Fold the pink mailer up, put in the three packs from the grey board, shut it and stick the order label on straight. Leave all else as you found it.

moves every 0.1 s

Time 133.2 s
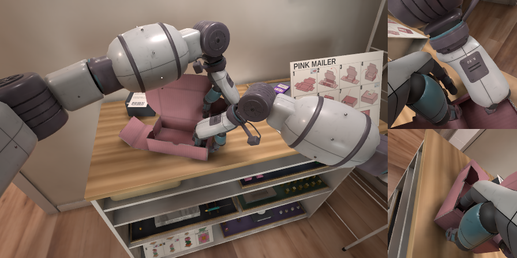C541 R512622365504598520402500519003t522551651i529575653m506574653e630583293 L514601380464593512409462517014t522462654i529419655m506436655e414554327 E500541

L499515500t499494500i501507500
Lt500494500i501507500
Lt500494500i500507500
Lt500494499i500507499
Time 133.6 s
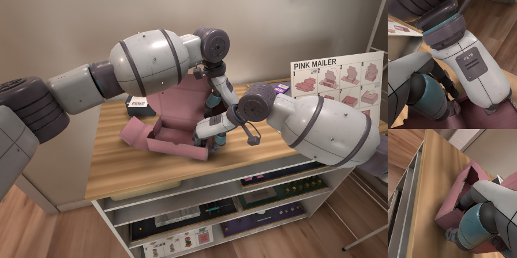C541 R512622366504598520402500519003t522551651i529575653m506574653e630583293 L514603380464593513409462517003t521455654i530428655m506436655e415556327 E500541

Lt500494499i500507499
Lt500495500i500506500
R500499500 L500500500i500504500
R500498498 Lt500496499i500503499m500502499
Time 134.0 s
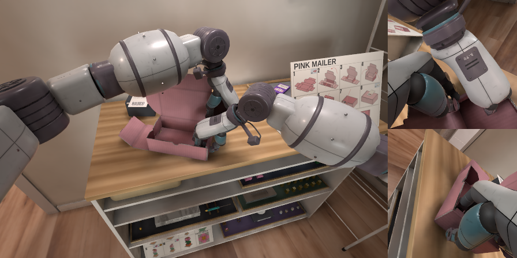C541 R512622365504598520402500519003t522551651i529575653m506574653e630583293 L514603380464593513409463516000t521450654i530433655m506436655e415556327 E500541

R500497497 Lt501489496i499508497m500504498
R500498497 Lt502483494i499511496m500505497
Lt502484494i499511496
Rt501522491 Lt501492497i500506497m500501499
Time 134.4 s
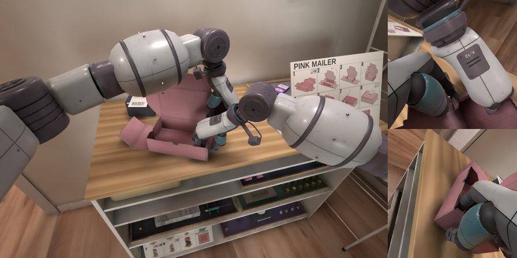C541 R512621365504598520402500519003t522551651i529575653m506574653e631583293 L514603380464593513409463517000t521447652i530434654m506438654e415556327 E500541

Lt501500500i500501500m500499501
hold
L500501500500501500500t500500499
L499504500t500499499i500502499
L499508500500502500500
L498511500499502500500
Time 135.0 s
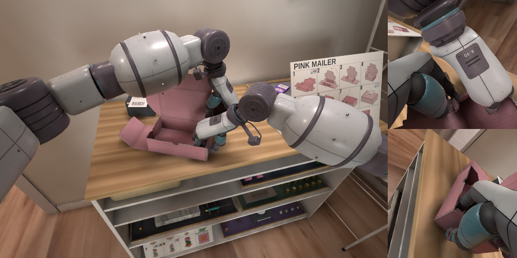C541 R512621365504598520402500519003t522551651i529575653m506574654e630583293 L514604380464592514409462518000t521449652i530434655m506437654e415556327 E500541

L497513500499502499500
L496516500
L497514501
L496515501
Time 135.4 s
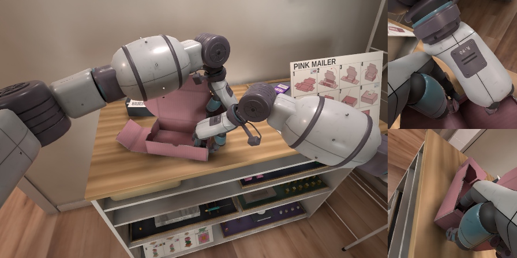C541 R512621365504598520402500519004t521551651i529575653m506575654e630583293 L514606380464592514410462520000t521450653i530436654m506437654e415558327 E500541

L495518502499500499500e496506498
L495521503
L494523503
L493526503i501495502m500499500
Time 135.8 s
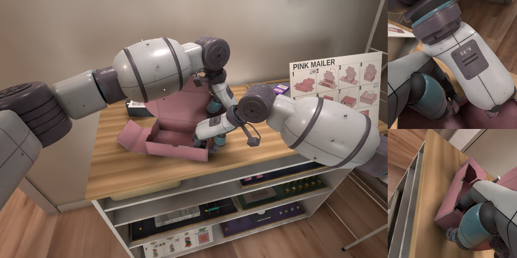C541 R512622365504598520402500519004t521552651i529575653m506576654e630584293 L515608380465593514409463520000t519453653i530441652m506438654e415559328 E500541

Rt502514494i500490496m500492497 L492528503t502495498i501492503m500501500
Rt500503499i500498499m500498499 L491527504t503492498i501492504m500504500
Rt500499500i500500499m500500499 Lt503489497i501491504
Rt500499500i500500499m500500499 Li500491505m500500499
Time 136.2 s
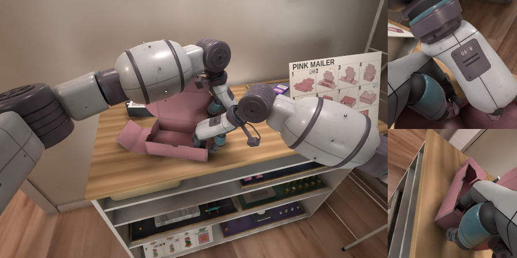C541 R512622365504598520402500519006t521551651i530577654m505578655e630583294 L516609380465593513409463520000t518456654i530446649m506440654e416559328 E500541

Rt500499500i500499500 Lt503487497i500491504m500502499
Rt500499500i500499500m500500499 L489523504t504486497i500492504m500499499
Rt500496500i500502500m500502500 Lt504485497
Rt500497500m501502500 Lt504488498i500491505m500501500
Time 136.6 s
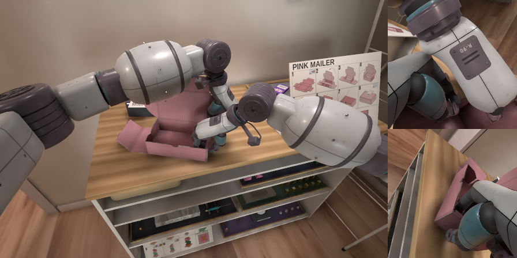C541 R512621365504598520402500519010t521549651i530579654m505580654e630583294 L516610380465593514409463520000t518456654i529446649m506440653e416559328 E500541

Lt504487497m500498500
Li500492504m500501500
Rt500494501i500501501m500499500 Lt504488497m500502500
Rt501492501 Li501490505
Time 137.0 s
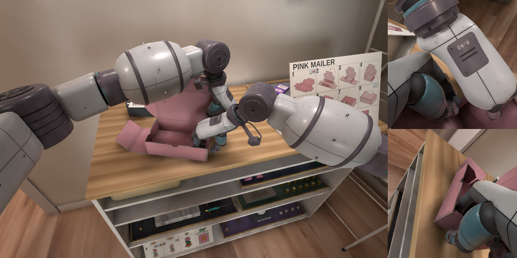C541 R512621365504598520402500519015t521546651i530581654m506581654e630583294 L515610380464592514410462520000t517456654i529448648m505438654e415560328 E500541

hold
Ri500499500m499498500
Ri500498500
Rm500497499
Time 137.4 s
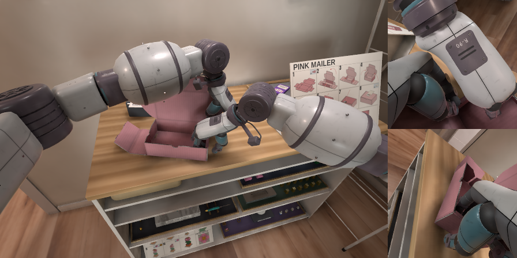C541 R512621365504598520402500519021t521540652i530581654m505581655e630583294 L515610381464592514410462520000t516456654i529449648m505439654e415560328 E500541

Rm500497499
Rm500497499
Rm500497499
hold
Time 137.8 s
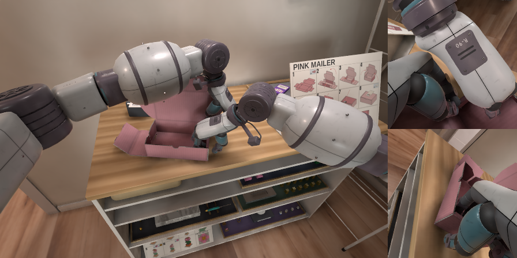C541 R512621365504598520402500519020t522540652i530579654m505580655e631583294 L515610381464592515410462520000t516456654i529449648m505440654e415560328 E500541

Ri500499500m501497499
R500502503m501498499 L496518502499499499500
R498502504500497500500 L496513503499495499500
R496502506500495500500 L496507503499492499500
R495501506500493500500 L496501503499490499500
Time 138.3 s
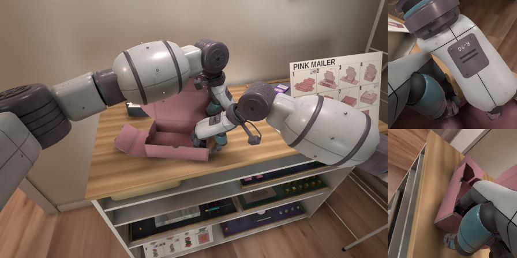C541 R512621365503598520401500515019t522539652i530579654m506579654e630583294 L514610380463592512409462515000t516455654i529448648m505438655e415559327 E500541

R495501505500494500500t500499501i500498500m500498500 L495493503499491498500t504492498i500494503m501503499
R497500503t500501501i500496500m500496500 L491481502499492496500t501500500i500501500m500502499
Rt500502501i500496500m500496501 L482471500498494492500t500503500i500503498m500500499e474492493
Rt500504500i500496500m500496500 L466468499498494489500t502504500i500493501m500491500
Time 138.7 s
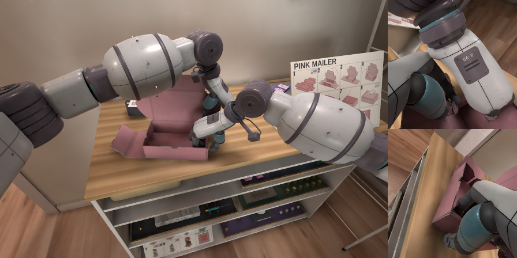C541 R510621366502598520401500510015t521540653i530575654m506576654e628583295 L511603380467594507406467506000t516456654i530446650m505439655e409557325 E500541

Rt500504500i500496500m500496500 L450473500498493488500t504504500i501486503m500488500
Rt500504500i500496500m500495500 L442479500498493488500t504506500i501482504m500487500
Rt500504500i500495500m500495500 L441482500498494488500t503499500i500490503m500498500e444506471
Rt500499500i500495500m500501500 L442485499499496489500t502501499i500492502m500498500e447505469
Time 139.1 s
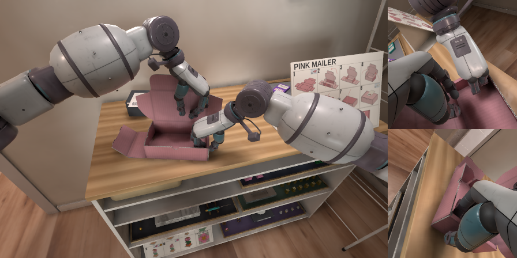C541 R510621366502598521401500510008t522543653i530571655m506572655e628583295 L494594380481598503402481499012t520460654i530430653m505426654e388559316 E500541

Ri500495500 L441488499500498490500t501503499i499492501m500496500e450504467
Rt501509497i500496498m500496498 L440493498502500491500t501508500i500490501m500491500
Rt502522493i500489495m500492497 L440499497504502493500t500511500i500489500m500490500
Rt504532488i499483492m500488496 L441505496506504494500t500511500i500489500m500489500
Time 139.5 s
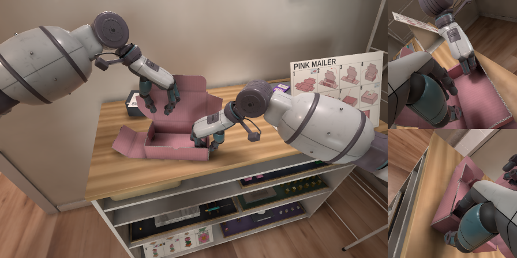C541 R510621366502598521401500510005t522544653i530569654m506570654e628583295 L468590379495600506400496497027t521466653i530418655m505419654e369561301 E500541

Rt504532488i499481492m500490496 L442510496506505495500t500501500i500499500m500499500e463505463
L445519497505505497500t500501500i500499500m500499500
Rt504530487m501490495 L448527499505504499500t500503500i500497500m501497500
Ri501480491 L454536500504504500500t500508500i500492500m500492500
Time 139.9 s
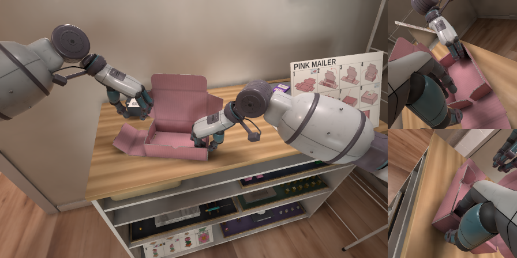C541 R510621366502598521401500510003t521546653i528569655m505570654e628583295 L446596378501599515400501503036t521470653i530413654m506415654e355564287 E500541

L461536501503504500500t500511500i500489500m500490500
L478523501t500511500i500489500m500489500
Lt500508500
L501500500t500504500i500497500
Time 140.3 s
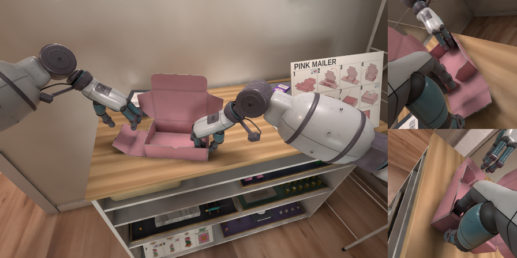C541 R510621366502598521401500510003t523545653i533568654m506570654e629583295 L436606378503598518400501507061t521483653i530401655m506402654e352568281 E500541

R501501500
hold
hold
L499510499t500501500i500499500m500498500
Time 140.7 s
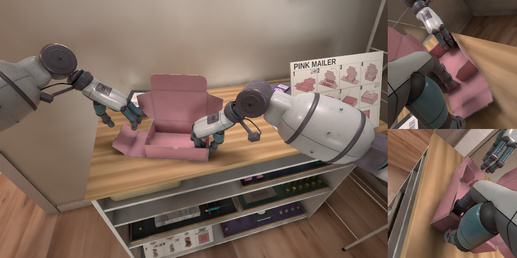C541 R510621366502598521401500510003t523545653i533568654m506570654e628583295 L436606378502598517400501507063t521484653i530400655m506401654e352568281 E500541

L498519497t500502500i500498500
L497526496499499500500m500498500e497506493
L497524497500498500500e497504494
L498524497e497505494
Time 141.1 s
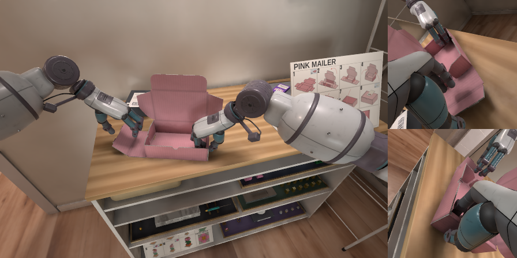C541 R510621366502598521401500510003t523545653i533568654m506570654e628583295 L435614377502599517400501506066t521486653i530399655m506399654e351570279 E500541

L498523496500499500500t500497500i500502500m500502500
L500515498t500498500i500501500m500501500
L502506499t501494500i500504500m500502500
L504501500t500497500m500502500
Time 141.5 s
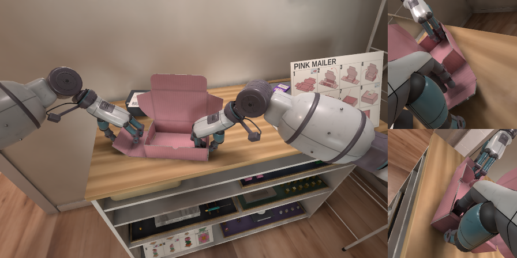C541 R510621366502598521401500510003t523545653i533568654m506570654e628583295 L435620376502599517400501505063t521483653i530400655m506400654e350572277 E500541

L503501500t500496500i500506500m500506500
L503502500t500496500i500505500
L503502500t500495500i500506500m500506500
L504501500t500492500i500505500m500505500
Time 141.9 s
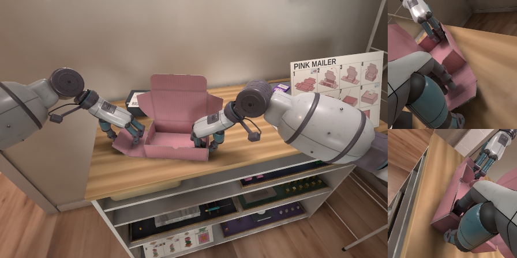C541 R510621366502598521401500510003t523545653i533568654m506570654e628583295 L436621376502599517400501505051t522478653i530407655m506406654e351572278 E500541

L504500500t500491500i500506500m500506500
L504501500t500490500i500505500m500508500
L504501499t500502500i500506500m500506500
L504501499i500505500m500505500
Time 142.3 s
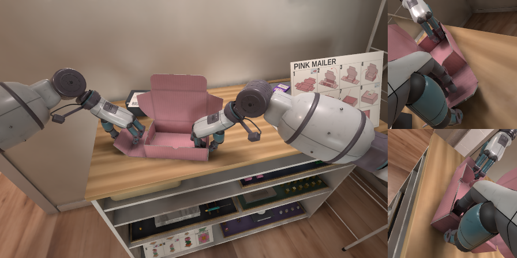C541 R510621366502598521401500510003t523545653i533568654m506570654e628583295 L437621376502599517400501505036t522469653i530413655m506413654e351572278 E500541

L504501500i500506500m500506500
L504501500i500507500m500508500
L504502500i500506500m500506500
L503501500i500507500m500505500
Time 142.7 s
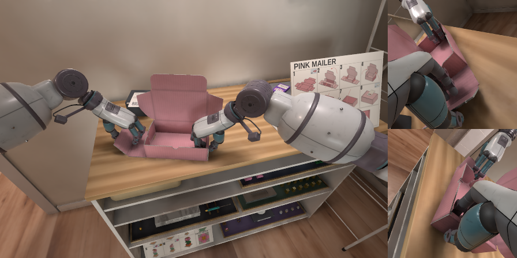C541 R510621366502598521401500510003t523545653i533568654m506570654e628583295 L439621376502599517400501505033t521476653i530421655m506422655e352573279 E500541

L503501500i500505500m500505500
Rt502529488i496480491m501489495 Li500505500m500505500
L501501500i500506500m500505500
Li500506500m500505500
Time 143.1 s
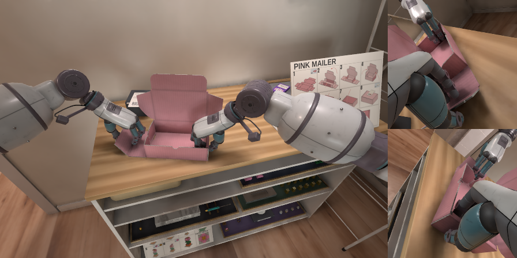C541 R510621366502598521401500510003t522545653i529569654m507570654e628583295 L440621376502599517400501505027t521476653i530428655m506428655e352573279 E500541

Li500506500m500505500
Li500506500m500505500
Lt500494499i500502499m500500499
Lt500490499i500503498m500500499
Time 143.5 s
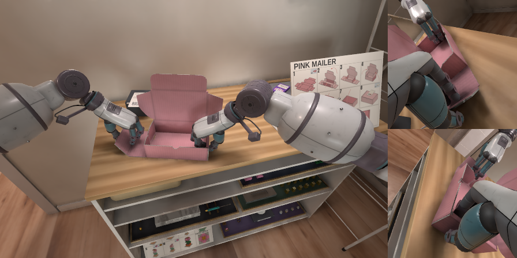C541 R510621366502598521401500510003t522545653i528569654m507570654e628583295 L440621376502599517400501505020t521475653i530435655m506433654e352573279 E500541

Lt501485498i500505497m500501498
Lt501486497i499506497m500503498
Lt501490498m500503499
Lt500493499i499508498m500504500
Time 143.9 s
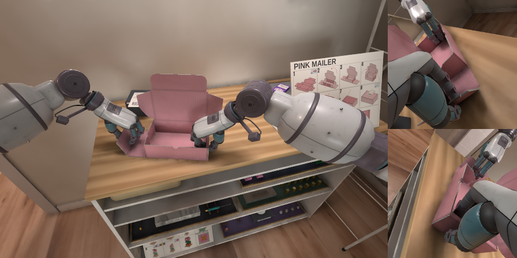C541 R510621366502598521401500510003t522545653i528569654m507570654e628583295 L440621376502599517400501505005t522461651i529438653m506435652e352573279 E500541

L501496500500500501500
L503489500500499503500i500509498m500504500
L506482500500499504500t501493499i500510497m500504500
L508480500500499505500t501492498m500504499
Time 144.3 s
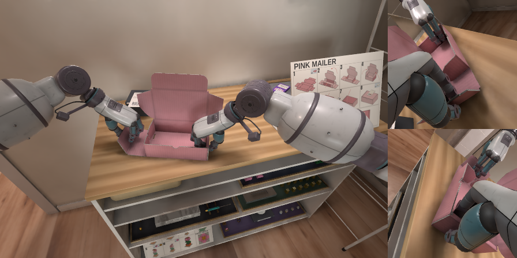C541 R510621366502598521401500510003t522545653i528569654m507570654e628583295 L441618375499599517400498504001t521461652i529440654m506439653e352572280 E500541

L509481499501500505500t501490498i500510497m500504499
L511483499500500504500t501489498
L513483499500499504500e505490510
L515484499500499504500t501488497m501504499e507489512
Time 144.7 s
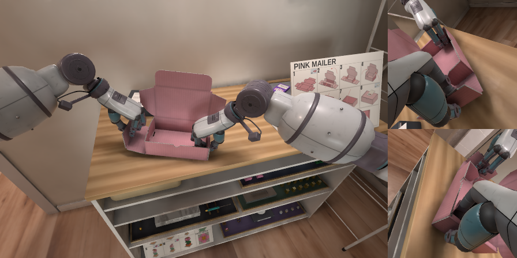C541 R510621366502598521401500510003t522545653i528568654m507569654e628583295 L444611375493598517400492503000t521460652i530442653m505440653e354568284 E500541

Ri501481492 L517486499500499504500
L519489499500499504500
L515492499500500503500t501494499i500504499m500502499
L507496499t501500500i500499500m500500499
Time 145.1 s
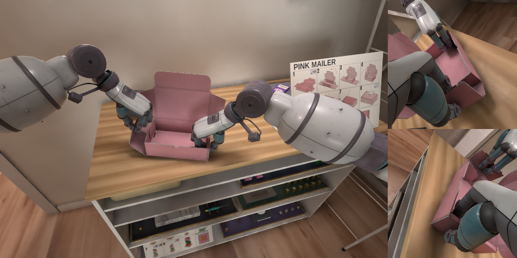C541 R510621366502598521401500510003t522545653i531568654m507569654e628583295 L450606375487598517401486502000t521460653i530442653m506440654e357566289 E500541

L498501500500500499500t500501500
L495502500500500497500m500499500
L495502500t500499499i500494502m499498500
L496502500500501498500t500499499i500495501m499497500
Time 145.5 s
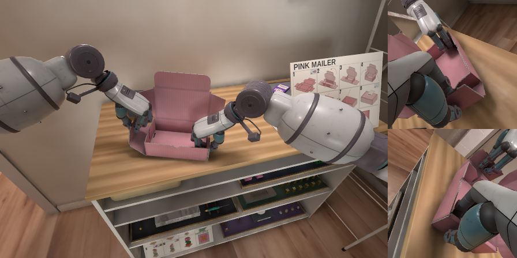C541 R510621366502598521401500510003t522545653i531568654m507569654e628583295 L449606375489598517401488502002t521464653i530443653m506439654e357566288 E500541

L494495501500501497500t500503499i500491501m500494500
L490481501499501494500t500507500i501484501m500488501
L487469502499501493500t501512501i500479501m500483501
L486466502500501492500t501511501i500482501m500485501
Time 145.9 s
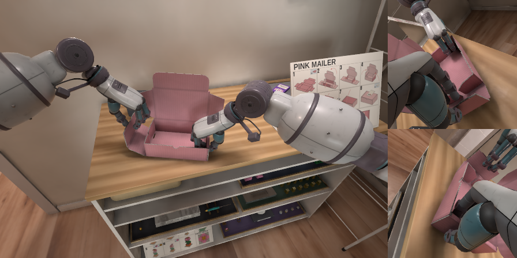C541 R510621366502598521401500510003t522545653i531568654m507569654e628583295 L446600375496598517400495504022t521471653i530428654m505427654e355566286 E500541

L489473501500501494500t500505500e493491495
L494486500t500499500
Lt500496500
Lt500496501
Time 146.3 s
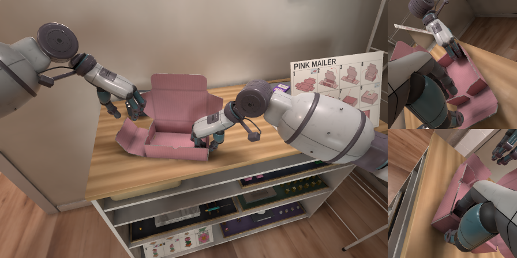C541 R510621366502598521401500510003t522545653i531568654m507569654e628583295 L444593375501599517400501505036t521475653i530418655m506418655e353563284 E500541

Lt500496500
L499500500500499500500i500502500m500503500
L495502500500493498500t500495500i500506500m500506500
L490504500501485496500t500492500
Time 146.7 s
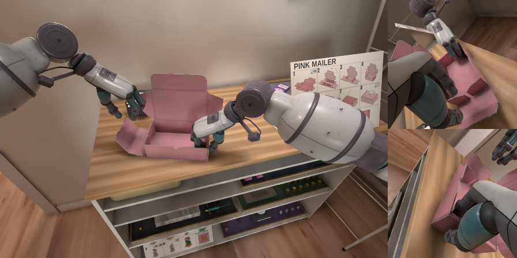C541 R510621366502598521401500510003t522545653i531568654m507569654e628583295 L443593375501599517400501504031t522471653i530419655m506420655e352563283 E500541

L487505499501481495500t500490500i500505500m500505500
L487505499502481495500t500496499i500503499m500502499
L488505499502481496500t501489497i500510497m500506498
L488506499502480496500t499499500i500501500m500501500
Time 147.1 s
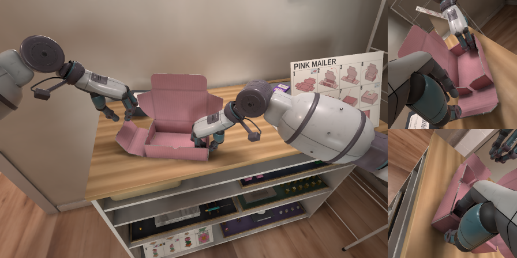C541 R510621366502598521401500510003t522545653i531568654m507569654e628583295 L438595375503598519403507475013t522461652i530428654m506426654e345563273 E500541

L488505499502480495500t499499501
L488505499502481495500t499503501e486494476
L488505499501481495500t501493498i500504499m500502499
L488506500501481496500t500498500i500499500m500499500
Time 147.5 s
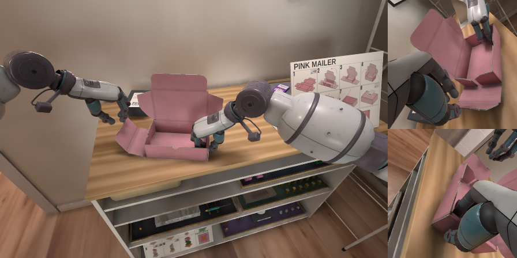C541 R510621366502598521401500510003t522545653i531568654m507569654e628583295 L433597375503598522414514450011t521459653i530427654m506427654e340562264 E500541

L488507499502481496500
L488506499502481495500
L488504499502480495500
L488505500502480495500
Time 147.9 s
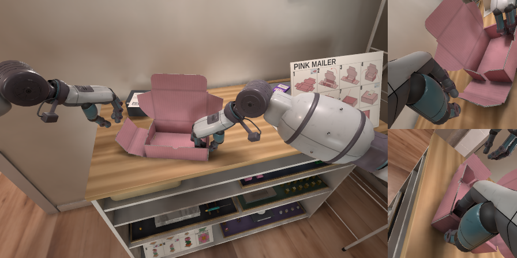C541 R510621366502598521401500510003t522545653i531568654m507569654e628583295 L429599375503597524429519432012t521458653i530426655m506426654e337561257 E500541

L488507499502481496500
L489511499501482496500
L491521500500486495500
L494532500499491495500
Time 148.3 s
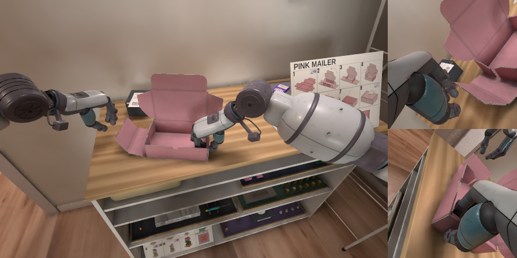C541 R510621366502598521401500510003t522545653i531568654m507569654e628583295 L424603374503596526452524416012t521458653i530426655m506426655e335562252 E500541

L496540501498496496500e500507496
L499540501498499496500
L505532500498501496500
L512522499499501496500
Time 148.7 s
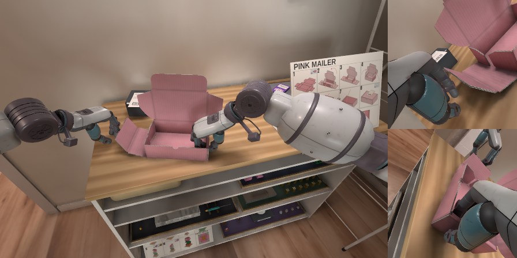C541 R510621366502598521401500510003t522545653i531568654m507569654e628583295 L424619374508597523456525414012t521458653i530426655m506426655e335565251 E500541

L518510499500501497500
L520503498500501497500
L520498498500503497500
L517494499500506496500t500501500i500499500m500499500
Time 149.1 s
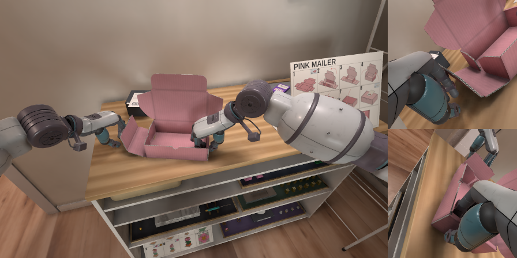C541 R510621366502598521401500510003t522545653i531568654m507569654e628583295 L430621374513596523456526414012t521458653i530426655m506426655e337569253 E500541

L514489500501510496500
L511485500501514496500t500502500i500498500m500498500
L509484499502517496500t500503500i500497500m500498500
L507486500503519496500t500502500
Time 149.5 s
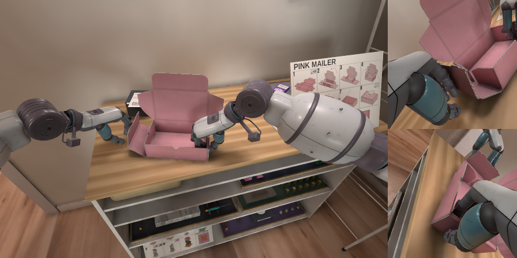C541 R510621366502598521401500510003t522545653i531568654m507569654e628583295 L437616373522595522443530424015t521460653i530424654m505424655e337567255 E500541

L506489500504520496500t500504500i500494500m500497500
L506492501504520496500t500502500i500496500m500498500
L507494500505519495500t500504500i501493501m500496500
L507495500505519494500t500502500m500498500e507513508
